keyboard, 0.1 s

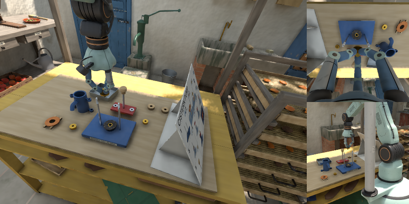R -143 304 421, 0 100 0, -74 0 67, 8, tips 0 -12 145, 9 5 145, -11 7 145. Base. Camera 547, 7 63 77, 99 -11 0

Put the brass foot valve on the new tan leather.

> a16 r1 w1 x8
